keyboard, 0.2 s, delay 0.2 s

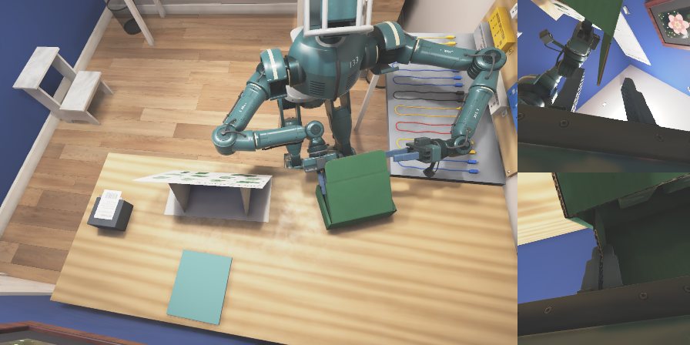R 129 908 326, 16 43 -89, 99 -7 14, 2. L 339 831 406, -99 -5 -13, 13 -77 -63, 50. Base. Camera 1035, -10 91 40, 99 11 0

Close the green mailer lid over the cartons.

R> x2 L> a7 s1
